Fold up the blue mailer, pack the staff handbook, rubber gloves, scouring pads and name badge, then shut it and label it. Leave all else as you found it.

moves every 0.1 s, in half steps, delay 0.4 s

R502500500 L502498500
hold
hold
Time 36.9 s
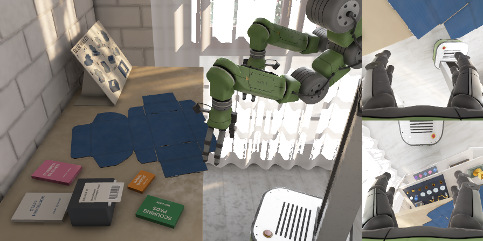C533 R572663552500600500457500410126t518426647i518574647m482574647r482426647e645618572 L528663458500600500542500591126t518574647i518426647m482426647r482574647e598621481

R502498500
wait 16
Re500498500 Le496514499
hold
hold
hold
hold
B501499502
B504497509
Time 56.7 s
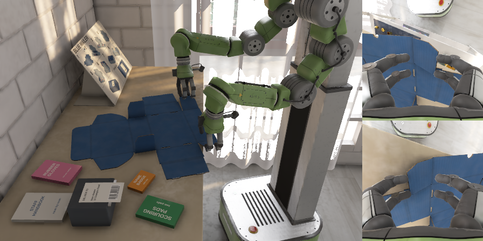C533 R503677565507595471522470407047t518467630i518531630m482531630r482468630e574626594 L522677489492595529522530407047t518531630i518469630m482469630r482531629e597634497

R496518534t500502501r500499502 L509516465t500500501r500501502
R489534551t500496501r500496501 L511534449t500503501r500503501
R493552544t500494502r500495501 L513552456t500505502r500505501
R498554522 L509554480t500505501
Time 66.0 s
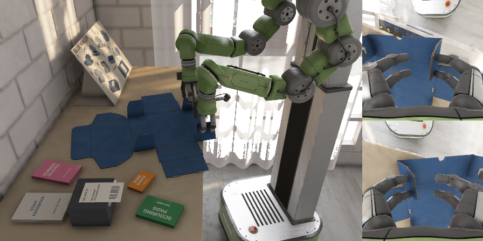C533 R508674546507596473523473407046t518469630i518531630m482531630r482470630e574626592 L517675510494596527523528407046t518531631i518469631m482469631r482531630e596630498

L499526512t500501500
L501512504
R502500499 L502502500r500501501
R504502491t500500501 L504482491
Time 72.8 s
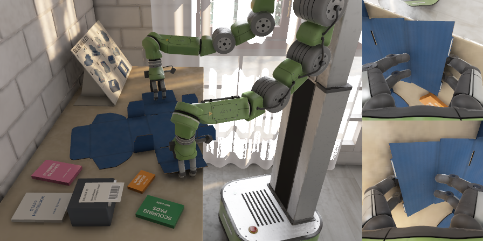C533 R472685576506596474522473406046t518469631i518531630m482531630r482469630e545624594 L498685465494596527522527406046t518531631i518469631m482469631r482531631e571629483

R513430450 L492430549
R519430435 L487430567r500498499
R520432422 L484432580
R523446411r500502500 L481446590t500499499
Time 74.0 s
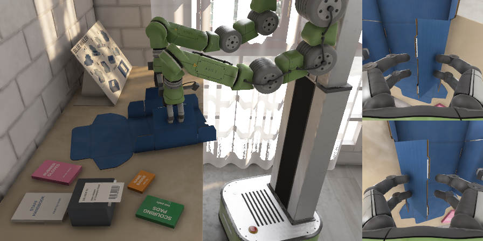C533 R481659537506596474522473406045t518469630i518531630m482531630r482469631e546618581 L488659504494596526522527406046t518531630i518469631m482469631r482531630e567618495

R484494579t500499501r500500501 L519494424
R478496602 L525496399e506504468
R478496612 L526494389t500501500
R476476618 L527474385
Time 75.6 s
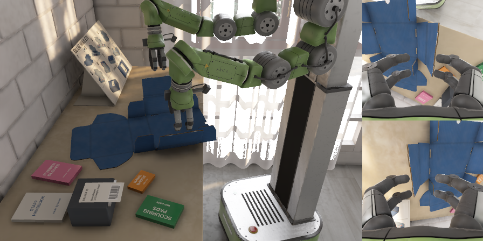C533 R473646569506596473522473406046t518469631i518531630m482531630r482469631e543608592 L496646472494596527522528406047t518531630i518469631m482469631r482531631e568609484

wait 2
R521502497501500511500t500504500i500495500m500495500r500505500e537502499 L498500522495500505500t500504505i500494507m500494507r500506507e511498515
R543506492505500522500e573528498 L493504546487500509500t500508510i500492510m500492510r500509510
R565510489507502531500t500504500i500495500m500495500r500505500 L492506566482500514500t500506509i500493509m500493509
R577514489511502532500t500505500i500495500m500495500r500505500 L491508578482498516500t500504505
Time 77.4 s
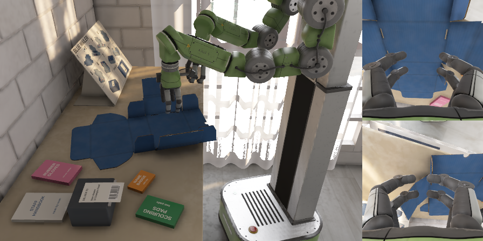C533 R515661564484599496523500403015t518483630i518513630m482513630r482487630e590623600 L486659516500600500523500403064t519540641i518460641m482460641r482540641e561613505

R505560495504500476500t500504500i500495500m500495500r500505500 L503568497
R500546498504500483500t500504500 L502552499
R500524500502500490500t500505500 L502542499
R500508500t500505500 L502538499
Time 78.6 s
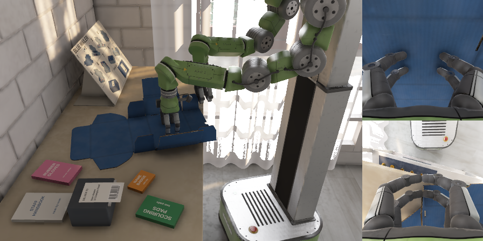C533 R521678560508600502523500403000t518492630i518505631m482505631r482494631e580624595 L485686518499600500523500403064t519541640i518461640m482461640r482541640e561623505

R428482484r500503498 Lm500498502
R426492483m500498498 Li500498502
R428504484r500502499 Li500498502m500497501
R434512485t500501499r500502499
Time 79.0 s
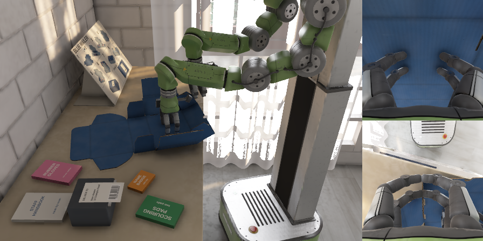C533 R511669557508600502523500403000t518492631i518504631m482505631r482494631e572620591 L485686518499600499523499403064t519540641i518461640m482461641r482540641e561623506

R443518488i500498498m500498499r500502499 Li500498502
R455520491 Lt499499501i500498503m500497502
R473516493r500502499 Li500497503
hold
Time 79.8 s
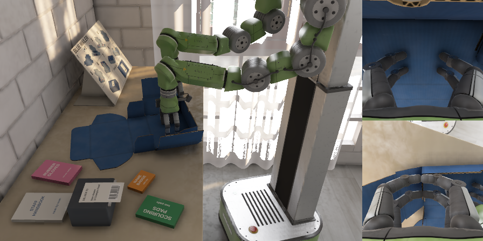C533 R491671552508600502523500403000t518492630i518504630m482506629r482494629e554619583 L485685518499600500523500403063t518540641i518461641m482461641r482540641e561623505

R570470516500500500500r500501500 Lt500499501i500496502
R539452510497500512500 Lm500495501
R472442495494500525500e517490506
R414458480493500529500
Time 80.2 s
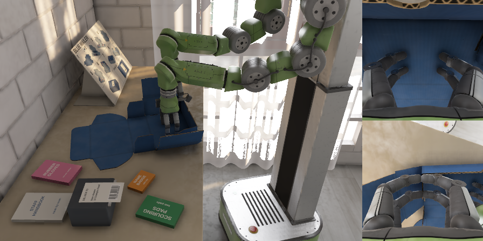C533 R494669553508600502523500403000t518492630i518505630m482506629r482494628e557619584 L485685518499600500523500403063t518540641i518461641m482461641r482540641e561623505

R383484473495500528500
R372502470496500526500 Li500496502
R370508469494500523500r500502499
R371510472495500519500
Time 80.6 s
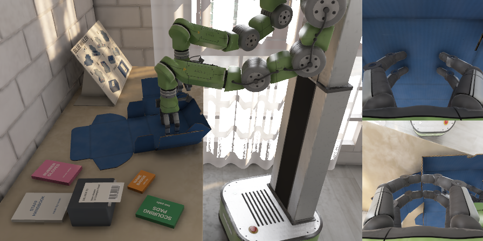C533 R495659554495600498523500403000t518492630i518505630m482507629r482493630e562618586 L485685518499600500523500403063t518540641i518460641m482461641r482540641e561623505

R369514471496500517500 Lt500499500
R369516471496500517500 Li500495502
R371520472496500517500 Lm500494500
R389544474497500514500m500498499
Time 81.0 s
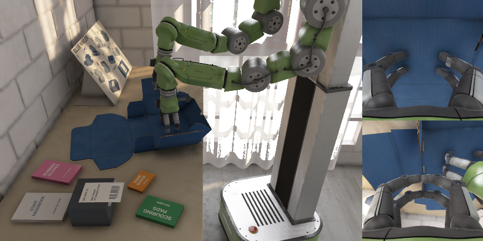C533 R465660546478597495523500403000t518492630i518505630m482507629r482493630e546619580 L485685518499600500523500403063t518540641i518460641m482460641r482540641e561623505

R412570480 Lm500495501r500500501
R449580489497500505500 L508536500
R480570497
R507546504
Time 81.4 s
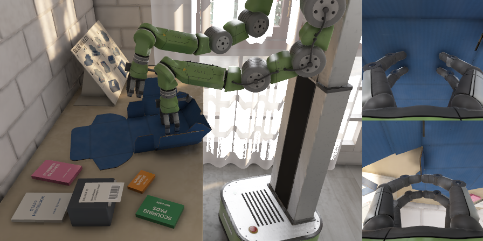C533 R442663541469595493523501403000t518492630i518505630m482507629r482493630e529615574 L485685518499600500523500403063t518539641i518460641m482459641r482540641e561623505

R521516505 Lm500498501
R527492507r500503499
R527478507t500503498i500494497m500494498r500506498 Lm500499501
R533472508t500509494i500486491m500485492r500514492e531504510 Li500496503e506514500
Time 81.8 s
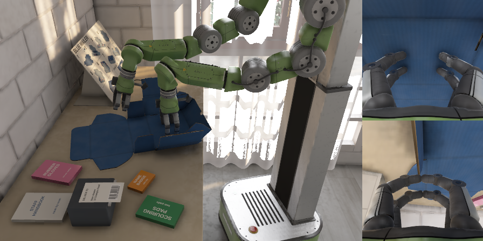C533 R433677539467594492523500403000t518492630i518505630m482507629r482493630e525616573 L485686518499600500523500403064t518539641i518460641m482458641r482540641e561623505

R541470510t500515489i500478483m500477484r500522484 Lr500501502
R552474513t500516489i500477482m500475481r500524481 Lm500500501
R559480513t500515489i500478482
R563490514
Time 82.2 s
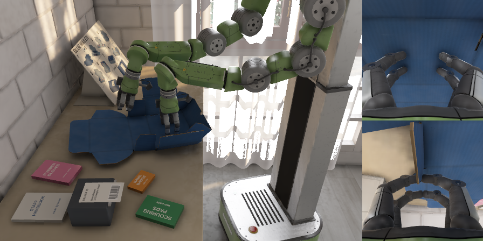C533 R438674540466594492523500403000t518492630i518504630m482506630r482494630e531619575 L485686518499600500523500403064t518539641i518460641m482458641r482540641e561623505

R563498514i500478481r500524481 Lm500500501
R563508514 Li500495503
R564516514t500515489m500476482r500525482
R564526514 Lm500501501
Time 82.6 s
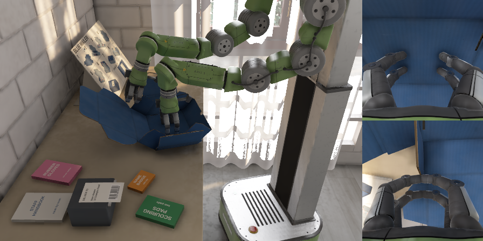C533 R448667542465593492523500403000t518494630i518503630m482505629r482495629e541622578 L485685518499600500523501403063t518540641i518460641m482459641r482540641e561623505

R560534515r500525481
R537528509m500475481 Lt499498501i500494502
R514518503
hold
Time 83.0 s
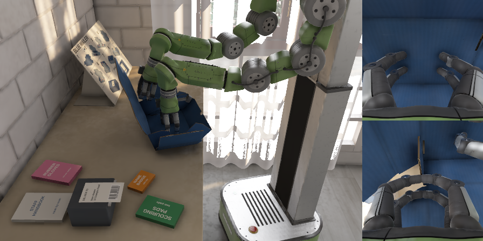C533 R462667545466593492523500403000t518494629i518503630m482505630r482495630e553627582 L485685518499600500523501403063t518540641i518461641m482459641r482540641e561623505

R498510500 Lt500498501
Lm500502501
R500512500503500488500
R506514501508500467500 Li500493502m500502500
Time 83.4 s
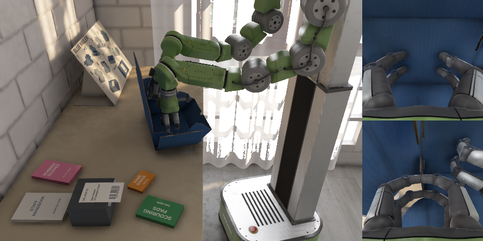C533 R469670547466594492523500403000t518494629i518503630m482505630r482495630e557628584 L485685518499600500523501403063t518540641i518461641m482459642r482540641e561623505

R510516501511500455500
R510514501510500459500 Lm500503500
R510518502506500468500
R508520502504500476500
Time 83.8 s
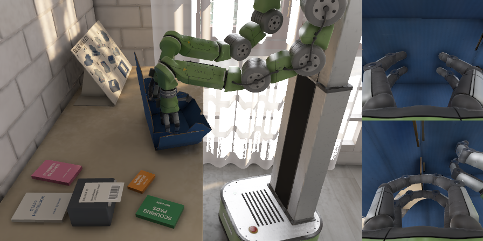C533 R470671548476597494523500403000t518494629i518503630m482505630r482495630e553626582 L485685518499600500523500403063t518539641i518460641m482459642r482540641e561623505

R508524502504500483500 L508524500t500499500
L508498500
L506482500m500503500
Rt500514490i500479483m500478484r500523484 L502482500t500501500m500501500
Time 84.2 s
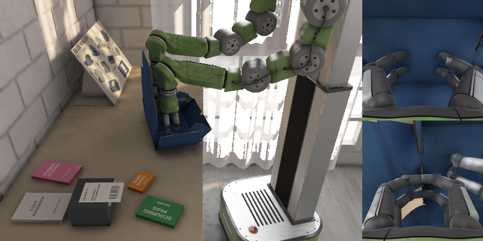C533 R472671548497600499523500403000t518494629i518503630m482505630r482495630e543620579 L485685518499600500523500403063t518539641i518460641m482459641r482540641e561623505

Rt500509493i500485488m500483489r500518489 Li500503499m500499500r500500499
Rt500505496i500491493m500489494r500512494 Li500505498r500499499
Rt500500498i500497497m500495498r500506498 Li500505498
Rt500498500i500501500m500499501r500502501 Li500503499m500499500
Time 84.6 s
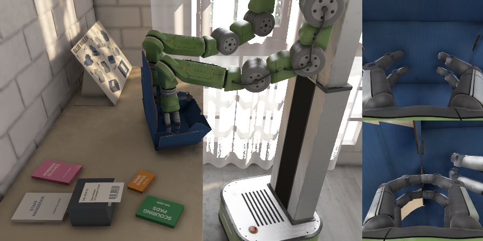C533 R472671548499600500523500403000t518494629i518503630m482505629r482495629e543619579 L486683518500600500523500403069t518539641i518454643m482462642r482541643e562623505

Ri500501500m500499501r500501501
L500502500
Rm500500501r500500501
Rt500506496i500492494m500493497r500507497
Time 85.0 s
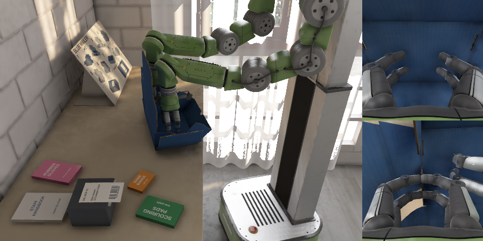C533 R472671548499600500523500403000t518491630i518504630m482505627r482495628e543619579 L486683518500600500523500403064t518540642i518459641m482461642r482540642e562623505

R508520502501500494500t500512492i500483487m500485491r500515491 L500500500
Rt500513490i500481484m500482488r500518488
Rt500508494i500487490m500487493r500513493 L500498500t500499498i500503497m500502497r500498497
Rt500503497i500493495m500493497r500508497 L500486500t500496493i500505493m500504493r500496493
Rt500499500i500499499m500498501r500502501 L500470500i500505493m500504493r500496493
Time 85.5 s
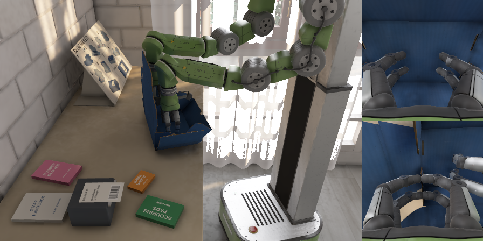C533 R472672548499600500523500403000t518492629i518504628m482506626r482494626e543619578 L486683518500600500523500403064t518539641i518460641m482461642r482540642e562623505

Rt500497501i500503501m500502503r500499503 L502452500t500497495i500504493m500504493r500496493
Rr500498503 L502442500i500505495m500504495r500495495
Rm500502504 L500436500t500499498i500505497m500505497r500495497
Rt500505497i500492495m500495499r500505499 L500436498t500498498i500505499m500505499r500495499
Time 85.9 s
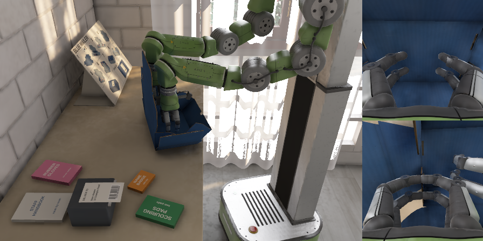C533 R472672548500600500523500403000t518492628i518504628m482506625r482494626e543619578 L486680518500600500523500403055t518536636i518465635m482465636r482535636e562622505

Rt500512493i500483488m500487493r500513492 L505440497498500501500t500497497i500505500
Rt500515490i500479484m500483488r500518487 L514446495497500503500t500496498i500505500m500505500r500494500
Rt500510494i500485489m500487492r500514492 L530460487497500512500t500496499i500505500m500505500r500494500
Rt500505497i500490494m500492498r500509497 L548478475496500517500t500496500i500505500m500505500r500494500
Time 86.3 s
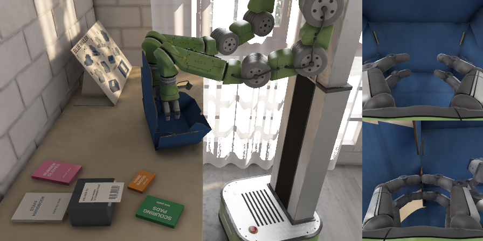C533 R472672548500600500523500403000t518491628i518505628m482506625r482494625e543619578 L486667518500600500523500403048t518534633i518470631m482470631r482530631e561616505

Rt500501499i500496498m500498501r500503501 L559488470495500521500t500496500i500505500m500505500r500494500
Rt500497502i500502502m500503505r500497505 L559488470494500523500t500495500i500505500m500505500r500494500
Rt500497501i500503501r500497504 L559488472494500523500t500495500i500505500m500505500r500494500
L559490472495500521500t500495500i500505500m500505500r500494500
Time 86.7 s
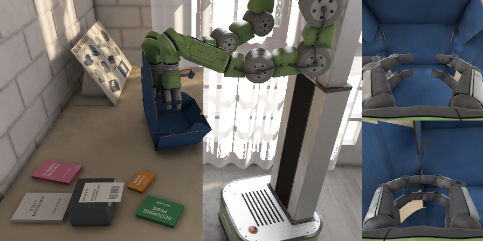C533 R472672548500600500523500403000t518493628i518503627m482506624r482494624e543619578 L491658515491600498523500403037t518529631i518476631m482476631r482523631e570617504

Rt500502499i500497498m500500502r500500502 L558496467495500519500t500495500i500505500m500505500r500494500
Rt500510495i500487492m500492497r500509497 L554502464495500519500t500495500i500505500m500505500r500494500
Rt501515490i500479484m500485489r500516489 L552508464496500517500t500495500i500505500m500505500r500494500
Rt501513491i500482486m500485490r500516490 L551512463496500516500t500495500i500505500m500505500r500494500
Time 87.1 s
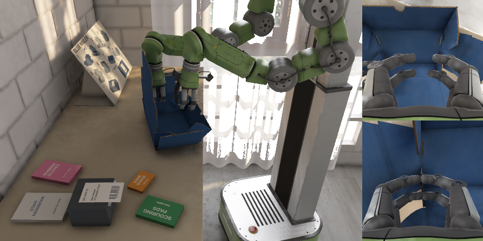C533 R472672547500600500523500403000t518490629i518506629m482506625r482493625e542619578 L502656509476597494523500403026t518524631i518482631m482481631r482517631e590623501

Rt500508495i500487491m500490495r500511495 L548520465494498515500t500495500i500505500m500505500r500494500e581518491
Rt499503498i500493496m500495500r500506500e500496500 L540526471495498513500t500495500i500505500m500505500r500495500e574516494
Rt499499500i500499499m500500503r500500503e500490500 L525540484498500510500t500495500i500505500m500505500e554516497
Rt500497501i500502501m500503505r500497504 L505550495499500506500t500495500i500505500m500506500
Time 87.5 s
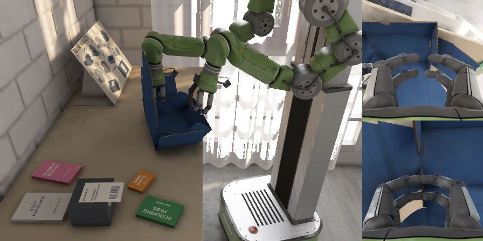C533 R472672548500600500523500403000t519493627i518503627m482506624r482494624e542619578 L513656502463592492522500403014t518518631i518487631m482487631r482510631e609628498

Rr500497504 L480542497t500495499
L456514493t500495500r500498499
Rt500506497i500492495m500496499r500505499 L445498488501500496500t500495500
Rt500512493i500483488m500488493r500513493 L443494488502500490500t500498498i500505497m500506496r500494496
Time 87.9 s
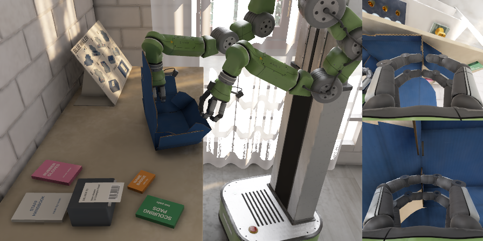C533 R472672548500600500523500403000t518491628i518504628m482506624r482494625e542618578 L519663496455589490523500403002t518511631i518493631m482492631r482506632e621631497

Rt500515490i500480484m500484488r500517488 L441498487504500483500t500498498
Rt500510494i500485489m500488493r500513493 L439504487505500479500
Rt500505496i500490493m500492497r500508497 L441512487504500474500m500505497r500495497
Rt500501499i500496497m500498502r500503501 L447520489505500470500t500492495i500511494m500513492r500487492
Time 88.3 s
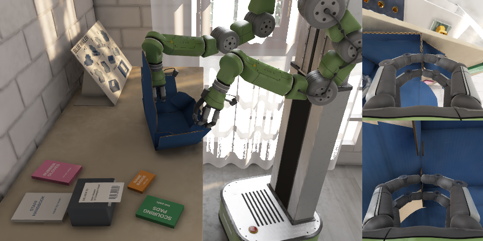C533 R472672548500600500523500403000t518492628i518503627m482506624r482493625e543618578 L511666494456589490523500403000t518507632i518495631m482493632r482506632e609632498

Rt500497502i500502501m500503505r500498505 L455524491509500465500t500487490i500519487m500521484r500479484
Rt500497502i500503502 L463528491510500461500t500486490i500520486m500522484r500477483
R505504503500500498500t500498501 L477530494506500467500t500491494i500515491m500517489r500483489
R507492504500500500500t500502499i500497499m500500503r500500503 L490530498504500476500t500492496i500513493m500514491r500486491
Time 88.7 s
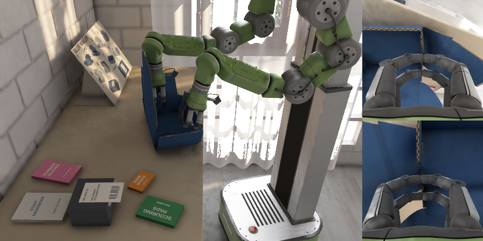C533 R472672548500600500523500403000t518493628i518503628m482506624r482494624e543618578 L499668492472596493523500403000t518508631i518496630m482494631r482506631e587629498

R510472509500500502500t500510494i500487491m500491495r500509495 L501526502503500488500t500491495i500515491m500517489r500484489
R511454513499500506500t500515489i500479483m500482485r500518485 Lt500489493i500517489m500519488r500481488
R506464510t500513491i500482485m500484486r500516486 L506524501t501487491i500519486m500521486r500479486
R501486502t500495503i500505503m500511505r500489505 Lt501486490i500521484m500523484r500477484
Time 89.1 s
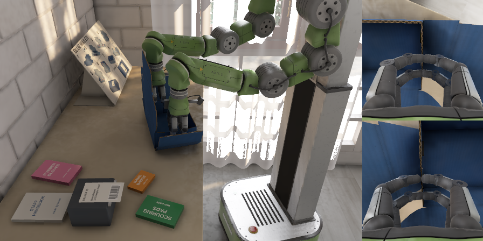C533 R473671548499600500523500403000t518490629i518505629m482508627r482493628e544618579 L492672490498600499523500403000t518507629i518497629m482495630r482505630e569622496

Rt500498503m500508505r500492505 Lt500484489i500523482m500525482r500475481
Rm500508505 Lt500488492i500519487m500520486r500479486
Rt500501501i500502502m500504502 Lt500492495i500513492m500515491r500485491
Rt500502500i500500501m500501500 Lt500497498i500507496m500509496r500491496
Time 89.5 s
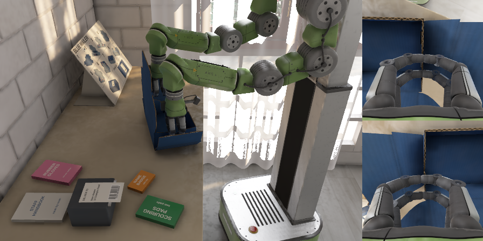C533 R475665550496600499523500403000t518492628i518504628m482506626r482494626e546616580 L492672490499600500523500403000t519506629i518496629m482495629r482505629e568622496

R498502500t500503500i500498500m500499500r500501500 Lt500501501i500501500m500502500r500498500
R496502499t500500499i500498498m500500499r500500499 Lt500501500i500499500m500501500r500498500
Rt500506495i500488492m500490493r500511493 Lt500501500r500499500
R499500498t500512490i500480484m500481486r500519486 Lm500501500
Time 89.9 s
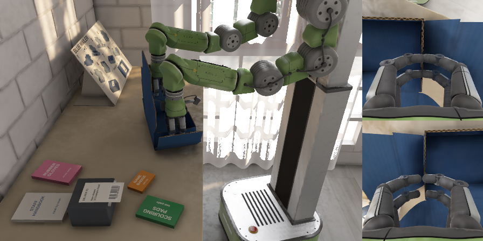C533 R474665550497600499523500403000t518491631i518508631m482514630r482487631e546616580 L492672490499600500523500403000t519507629i518497629m482495629r482505629e568622496

Rt500513490i500480484m500481487r500519486 Lm500500501r500499501
Rt500508494i500487490m500492496r500508495 Lr500500501
R499486504495498503500t500505496i500491493m500495498r500505498
R499458514485498511500t500494500i500505498m500507502r500493502 Lm500500502
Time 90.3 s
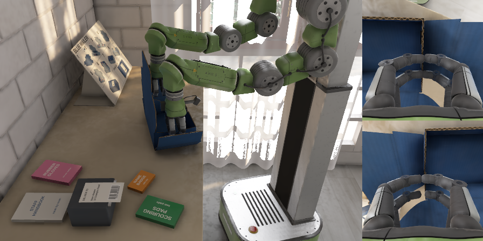C533 R474665550497600499523500403000t518494628i518504628m482506625r482495625e545616580 L492673490499600500523500403000t519509629i518496627m482495627r482506628e568622496

R497434528476498514500t500479502i500523502m500521505r500478505
R496420547471498515500t500474503i500529504m500526506r500473505 Lt500499500m500499502r500500502
R489432569474498512500t501480502m500520503 Lr500501502
R482466596483498502500t501491501i500512501m500510501r500490501
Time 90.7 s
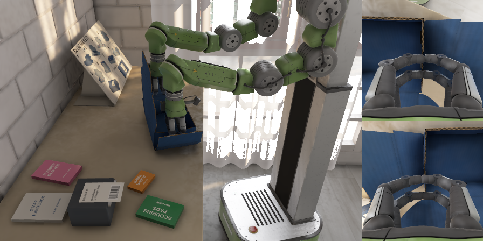C533 R473659551492599492524494403000t518490628i518506627m482509626r482491626e547617582 L492673490499600500523500403000t519510629i518497627m482494627r482506627e568622496

R475492615491498494500t500498500i500504500m500503500r500497500 Lm500499502
R474502621494498490500t500501500
R475516615497498489500i500499500 Li500500502
R476544603499500489500r500501500 Lm500498502r500501502
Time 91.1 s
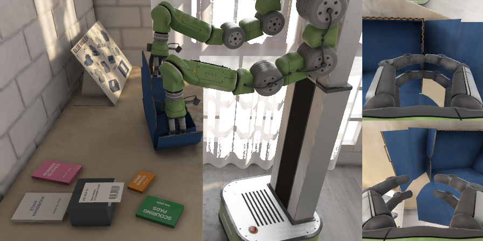C533 R471648568487596476526480406050t519466631i518533631m482532631r482468631e550616590 L492673490499600500523500403000t519510629i518497627m482494627r482506627e568622496

R479572581502500490500t500501500
R486596556504500491500m500499500
R492610531t500501500i500499500
R497620512503502497500
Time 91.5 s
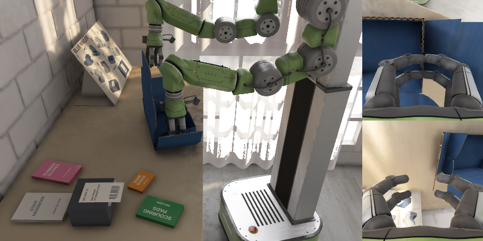C533 R466652589494596473525475407049t518468631i518532631m482532631r482468631e543613599 L492673490499600500523500403000t519510629i518497627m482494627r482506627e568622496

R505602479e509534490
R516560436
R523522411 Lt500498500
R526504414501500504500
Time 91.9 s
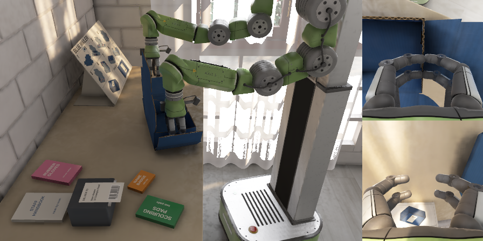C533 R463674598499596474524475406047t518469631i518532631m482531631r482469631e540619602 L491673491499600500523500403000t519510629i518497627m482493627r482506627e568622496

R522488427500500506500
R519468435498500508500
R517452432498500510500
R516442430497500512500
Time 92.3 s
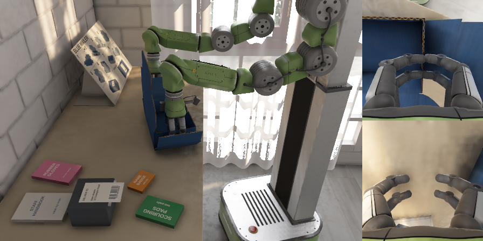C533 R468682582498597475524476406046t518469631i518531631m482531631r482469631e545624596 L491673490499600500523500403000t519509630i518497627m482493627r482506627e568622496

R519440424496500509500
R520450422 Lm500499502
R517466426497498503500 Lt500497498i500503501m500504499r500497501
R515486434495498505500 Lt500496499m500506499r500495502
